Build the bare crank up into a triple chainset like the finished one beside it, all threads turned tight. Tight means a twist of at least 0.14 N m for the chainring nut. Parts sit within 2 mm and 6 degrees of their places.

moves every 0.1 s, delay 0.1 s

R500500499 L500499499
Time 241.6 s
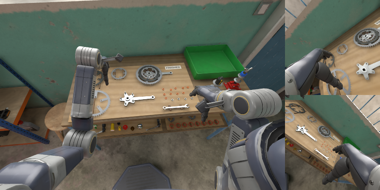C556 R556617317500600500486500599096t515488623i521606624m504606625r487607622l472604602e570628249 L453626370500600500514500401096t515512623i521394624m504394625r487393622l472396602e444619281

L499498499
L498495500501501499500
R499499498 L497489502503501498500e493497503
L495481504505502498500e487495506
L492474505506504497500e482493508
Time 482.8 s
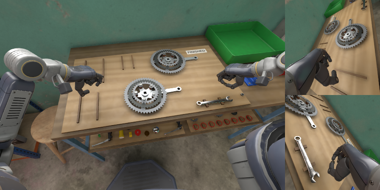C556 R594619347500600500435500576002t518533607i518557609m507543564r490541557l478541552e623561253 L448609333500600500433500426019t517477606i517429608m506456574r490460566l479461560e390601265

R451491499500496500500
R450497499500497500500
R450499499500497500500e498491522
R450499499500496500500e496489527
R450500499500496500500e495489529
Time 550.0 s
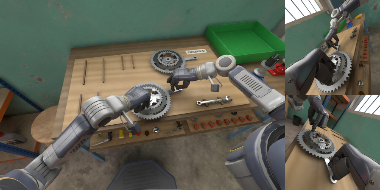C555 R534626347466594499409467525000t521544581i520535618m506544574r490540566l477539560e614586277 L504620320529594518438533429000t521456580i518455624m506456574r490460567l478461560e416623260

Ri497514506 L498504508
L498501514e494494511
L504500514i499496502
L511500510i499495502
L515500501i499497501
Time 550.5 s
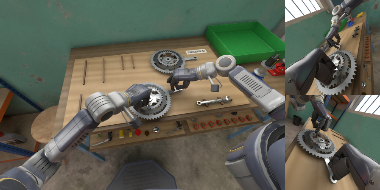C555 R534626347466594499409467525000t521544581i520536618m506544574r490540566l477539560e614586277 L505621325529594518438533429000t521456580i518454624m506456574r490460567l478461560e415622263

L514500492i500499500
L505500486
L495500484i500501500
L486500491i499498501
Ri497512506 L483500500
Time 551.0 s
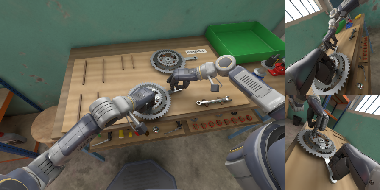C555 R534626347466594499409467525000t521544581i519537618m506544574r490540566l477539560e613586277 L508621320529594518438533429000t521455580i517447626m506456574r490460567l478461560e417623262

L485500511i500503499
L490500517i501506498
Ri498509504 L499500518i501506498
Ri498508504 L507501514
L512501506i500499500
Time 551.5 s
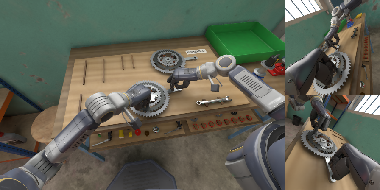C555 R535626347466594500409467525000t521544581i519539620m506544574r490540566l477539560e614586278 L505621324529594518437533429000t521457580i519459622m506456574r490460567l478461560e416622263

Ri498508504 L511501497i499498501
Ri498508504 L504500488i499499500e503504495
L495500485e498505486
L488500491i500498501
L485500500
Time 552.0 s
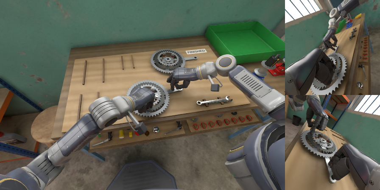C555 R534626347465594500409467525000t521544581i519538619m506544574r490540566l477539560e614586277 L507621320529594518438533429000t521456580i518456623m506456574r490460567l478461560e417623263

L488500509
L494501514i499498501
Ri498509504 L504501514i499498501
L512500510i499497501
L515500503i498491503
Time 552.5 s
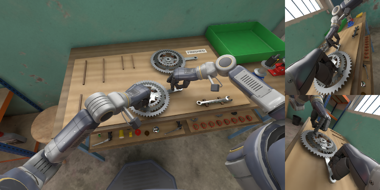C555 R535626347466594500409467525000t521544581i519537619m506544574r490540566l477539560e614586277 L505621325529594518437533429000t521456580i519462621m506456574r490460567l478461560e415622263

L514501495i497486506
L506501489i498489504
L496500485i500498501
L487500491i500502500
L484500499e491500489
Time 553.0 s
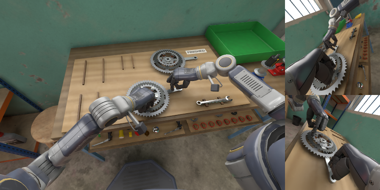C555 R534626347465594500409467525000t521544581i519538619m506544574r490540566l477539560e613586277 L507621320529594518438533429000t521455580i517449625m506456574r490460567l478461560e418623262

L488500508e490496500
Ri498508504 L495500514e494494510
L505500514i500501500e500495516
L512500510e504496517
L515501502i498492503
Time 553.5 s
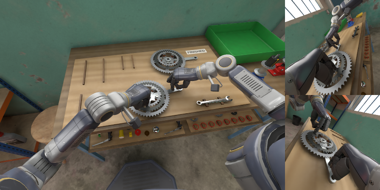C555 R534626347466594500409467525000t521544581i519538619m506544574r490540566l477539560e614586277 L505621325529594518437533429000t521456580i519462620m506456574r490460567l478461560e415622263

L514501495i498490504
L506501489i499493502
L496500485i500497501
L487500491
L484500499
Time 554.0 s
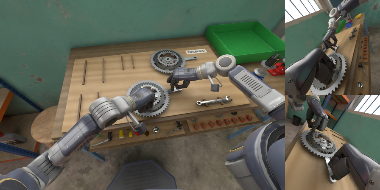C555 R534626347465594500409467525000t521544581i519538620m506544574r490540566l477539560e613586277 L507621320529594518438533429000t521456580i518454624m506456574r490460567l478461560e417623262

L488500508
Ri498509504 L494500513
L498500510
L499500504i499498501
Li499498501
